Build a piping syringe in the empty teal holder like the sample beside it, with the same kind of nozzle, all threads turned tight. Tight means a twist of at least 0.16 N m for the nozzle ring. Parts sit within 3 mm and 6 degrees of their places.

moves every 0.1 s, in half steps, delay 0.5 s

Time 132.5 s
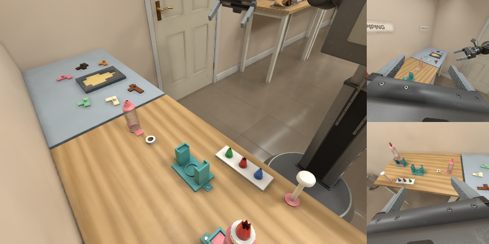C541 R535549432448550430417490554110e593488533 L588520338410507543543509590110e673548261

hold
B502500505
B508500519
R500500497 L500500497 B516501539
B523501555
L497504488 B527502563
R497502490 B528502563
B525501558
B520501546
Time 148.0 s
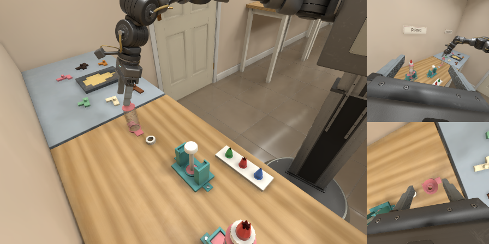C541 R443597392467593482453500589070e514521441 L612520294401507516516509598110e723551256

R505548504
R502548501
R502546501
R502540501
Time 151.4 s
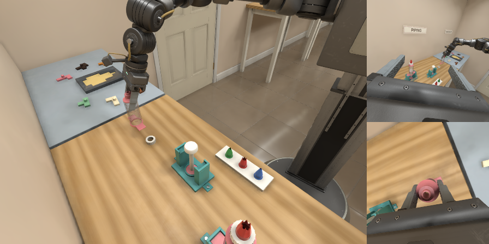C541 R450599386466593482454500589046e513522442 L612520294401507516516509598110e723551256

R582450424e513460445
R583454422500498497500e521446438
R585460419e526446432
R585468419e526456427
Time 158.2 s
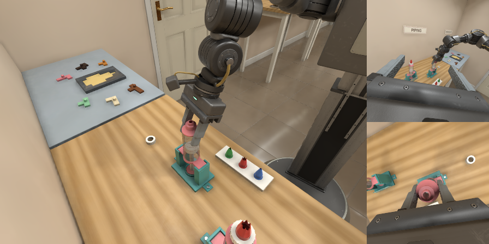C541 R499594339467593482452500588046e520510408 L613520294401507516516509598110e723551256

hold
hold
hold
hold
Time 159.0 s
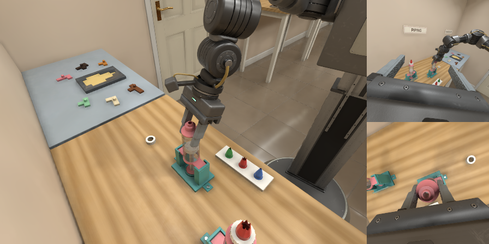C541 R499594339467593482452500588046e520510408 L612520294401507516516509598110e723551256

hold
hold
R501490498
R503468500
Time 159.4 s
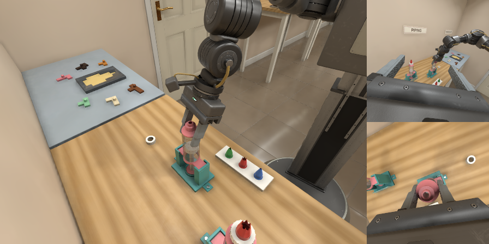C541 R499594339467593482452500588050e520510408 L612520294401507516516509598110e723551256

R506438502500498500500
R513410510500496500500
R526400515499494502500
R548408519499494502500e525426526
R574430518499492502497e530428520
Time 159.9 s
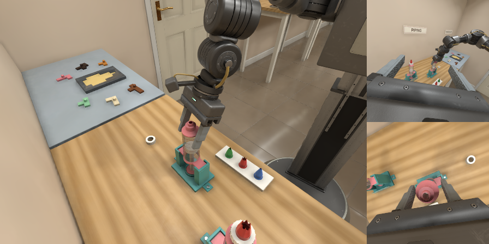C541 R499594339467593482452500588063e520510408 L612520294401507516516509598110e723551256

R598460513500492503500e529442504
R612484506499492502500e527458487
R616502499500492500493e533456472
R603524499500490500485e529470464
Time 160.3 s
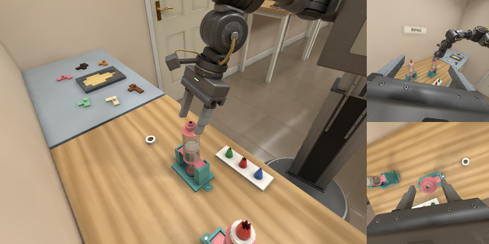C541 R501580340467593481450500587063e522502412 L612520294401507516516509598110e723551256

R583558499500490500500
R560588500499490502495
R540610500499492502500
R528618499499490502500
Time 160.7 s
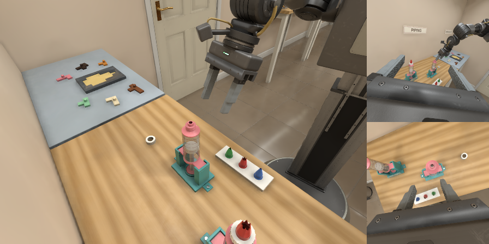C541 R518570342466592478446500584060e527490414 L612520294401507516516509598110e723551256

R523620499500490500500e485574449
R518618499499490502500
R514612501499492502500
R510602500497494500500
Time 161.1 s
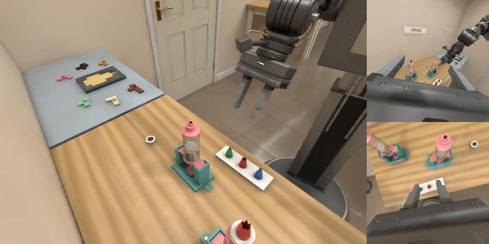C541 R535579342467591476441500581040e530489406 L613520294401507516516509598110e723551256

R504586501
R502560501
R502530501e492536497
R502510501e494520501
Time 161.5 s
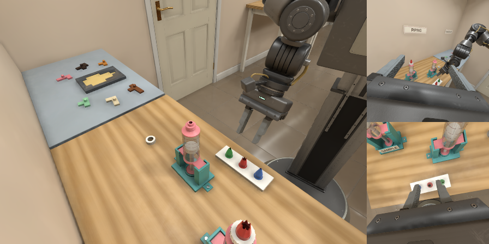C541 R539602342467591474436499577040e527503396 L612520294401507516516509598110e723551256

Re498506503
hold
hold
hold
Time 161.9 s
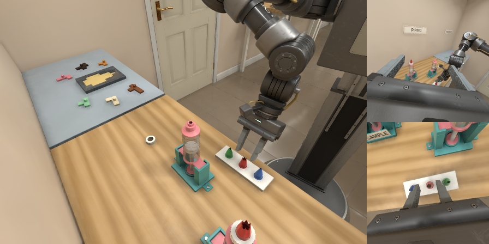C541 R540618342468591472434500575040e525517391 L612520294401507516516509598110e723551256

hold
R500516500
R500532503
R500542503
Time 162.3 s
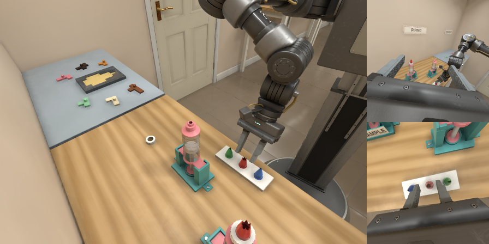C541 R541620342468590472434500575040e524520391 L612520294401507516516509598110e723551256

R499538502
R500530500
R502522501500498500491
R502514501
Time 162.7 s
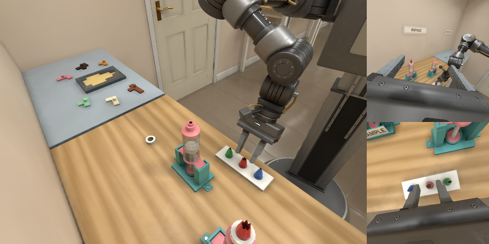C541 R541621342468590472434500575040e524520391 L612520294401507516516509598110e723551256

R500510500500500500500e497516500
R500506500e498514499
hold
R500500500
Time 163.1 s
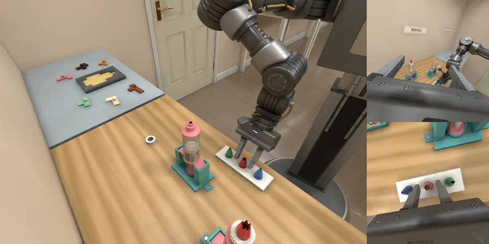C541 R541628342468591472434500575040e524527390 L612520294401507516516509598110e723551256

R500498500500500500484
hold
R500500500
hold
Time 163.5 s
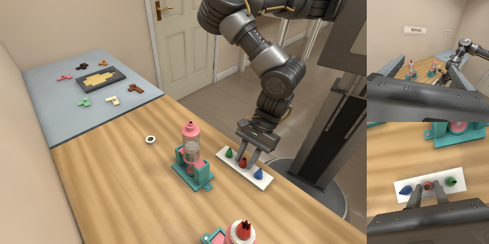C541 R541630342468591472434500575031e523529390 L612520294401507516516509598110e723551256

R500500500
R500494500
R500486500500500500490
R500478500
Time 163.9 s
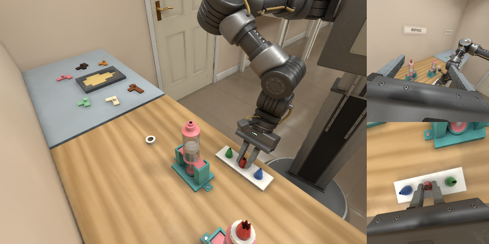C541 R541630342468591472434500575020e523529390 L612520294401507516516509598110e723551256

R502474501
R502482501
hold
hold
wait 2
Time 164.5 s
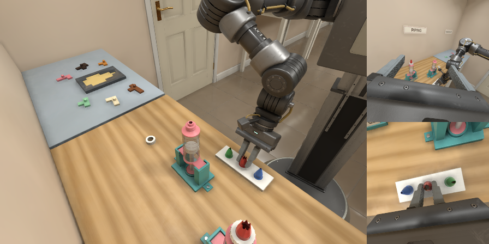C541 R541628342468591472434500575020e523528391 L612520294401507516516509598110e723551256

hold
R496480499
R490458500
R474430498
R460416500
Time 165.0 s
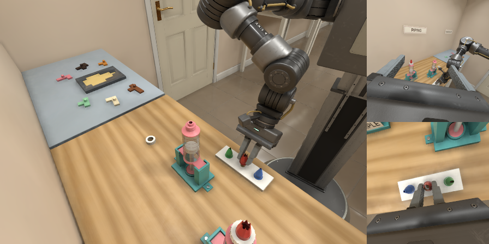C541 R541625342468591472434500575020e523526391 L612520294401507516516509598110e723551256

R447404498500502500500
R441404499e495434556
R440400497500504500500e499436554
R438400496e502440554
R441402496e505448551
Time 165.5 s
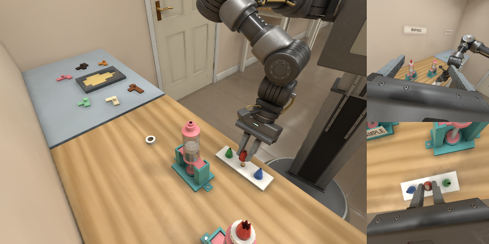C541 R539619342468590472434500575020e523521394 L612520294401507516516509598110e723551256

R436402495500502500500
R432408494
R422418494500504500500
R419444492
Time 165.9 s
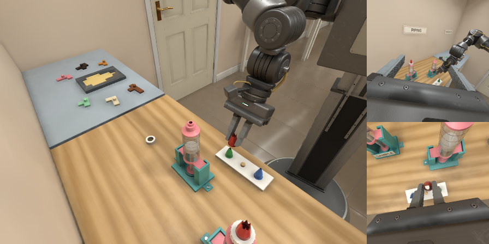C541 R528600341468591472435500576020e521509405 L612520294401507516516509598110e723551256

R422472492
R442504494
R465522497
R487520498
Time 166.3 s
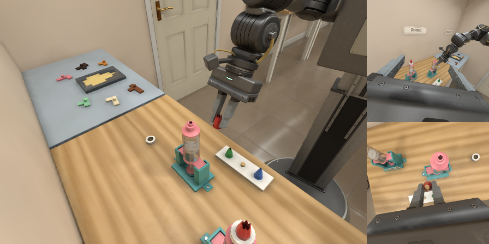C541 R516582341468591473436500577020e522500414 L612520294401507516516509598110e723551256

hold
hold
R502500501
hold
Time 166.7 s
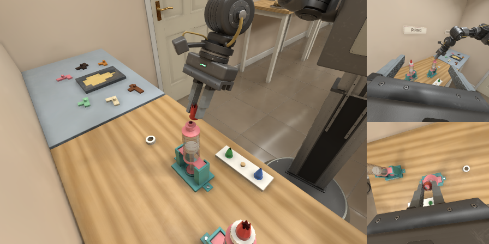C541 R502575339468591473437500578020e522499417 L612520294401507516516509598110e723551256

R500502500
R502504501
R503508500
R502510501
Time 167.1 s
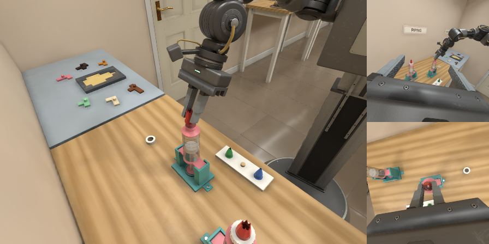C541 R500578339467591473437500578020e521501417 L612520294401507516516509598110e723551256

R500510500
R500510500
R500510500
R502512501
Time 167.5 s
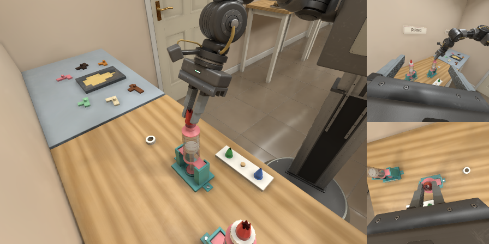C541 R500578339467591473437500578020e521501417 L612520294401507516516509598110e723551256

R502510501
R500500500
hold
hold
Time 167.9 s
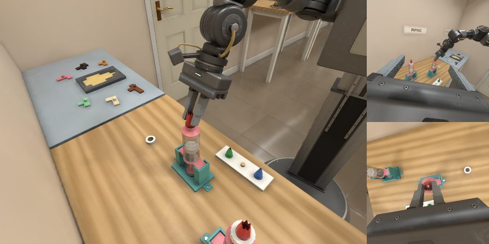C541 R501580339467591473437500578020e521502416 L612520294401507516516509598110e723551256

R500500500
hold
hold
R500500500500500500517
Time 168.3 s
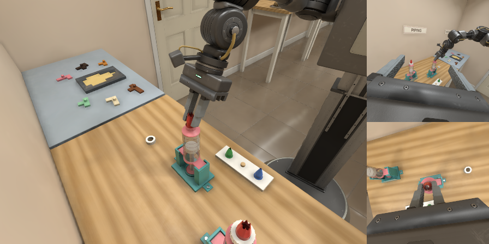C541 R501581339467590473437500578020e520503416 L612520294401507516516509598110e723551256

hold
hold
hold
hold
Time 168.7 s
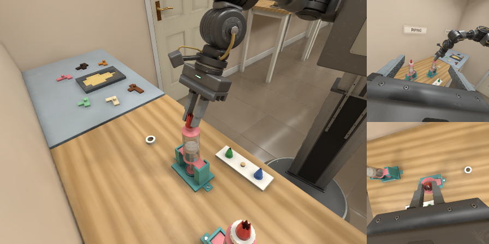C541 R501581339467591473437500578020e520503416 L612520294401507516516509598110e723551256

R500482503
R500460503
R498436513500502500500
R494428528500504500500
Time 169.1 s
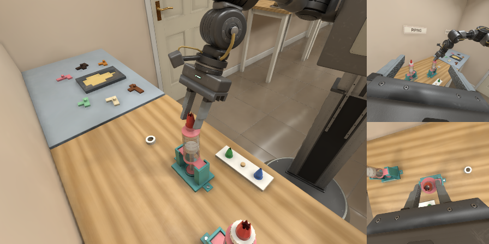C541 R501581339467591473437500578037e520503416 L612520294401507516516509598110e723551256

R481448548500508500500
R464486565500510500500
R448532571500510500500
R438564566500512500509e480536550
R435584557500512500500e480546537
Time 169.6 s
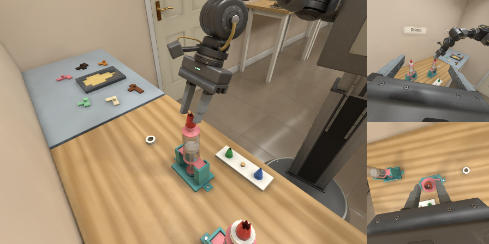C541 R500575340467591473437500578037e521500418 L612520294401507516516509598110e723551256

R438588546500512500516
R441590543500512500500
R440592540502512501504e478568519
R440594540502514501500e481570516
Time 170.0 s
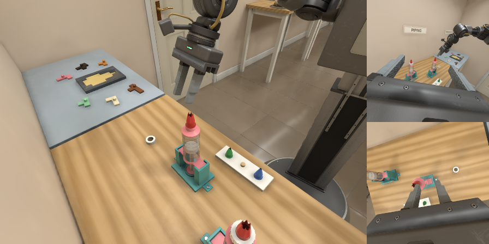C541 R495570351466590475442500581037e520499428 L612520294401507516516509598110e723551256

R439596539500514500500
R439594539500514500500
R440592537499512502500
R448588533499510502500
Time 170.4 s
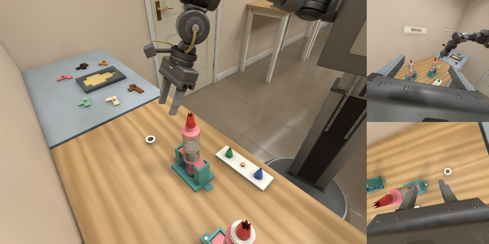C541 R483586360464591478448500586053e516508434 L612520294401507516516509598110e723551256

R456584529499508502500
R469572522e496550502
R482556511500502500500e496542495
R494534505e498528499
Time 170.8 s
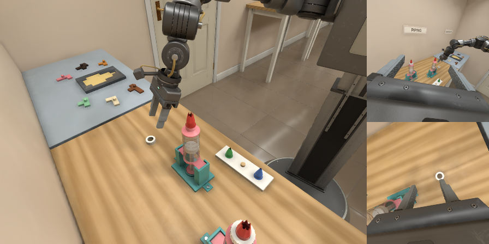C541 R471605368462591482456500590057e513521436 L612520294401507516516509598110e723551256

R500514500
hold
hold
hold
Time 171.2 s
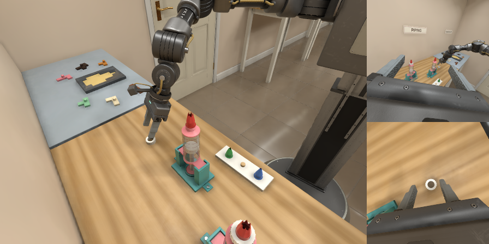C541 R463621374461591484461500592057e512531436 L612520294401507516516509598110e723551256

R501512498
R504524498
R506530499
R504528501
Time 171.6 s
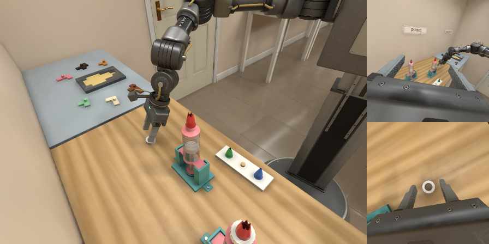C541 R462625374461591484461500592057e512535436 L612520294401507516516509598110e723551256

R502522501
R500516500500500500489
R500510500
R500506500
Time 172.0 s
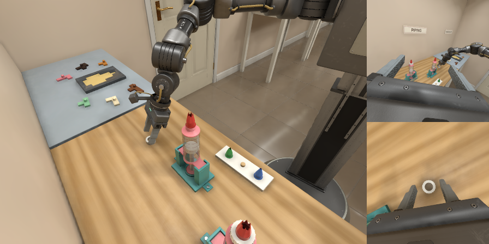C541 R462628374461591484461500592057e512536435 L612520294401507516516509598110e723551256

R500504500
hold
hold
R500500500500500500479
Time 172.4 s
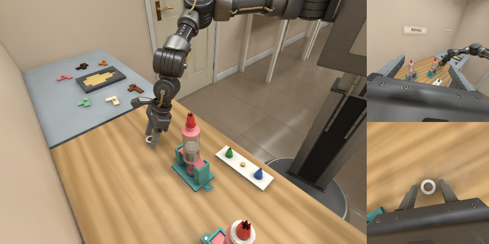C541 R462632374461591484461500592048e512538434 L612520294401507516516509598110e723551256

hold
hold
hold
R502498501
R500492500
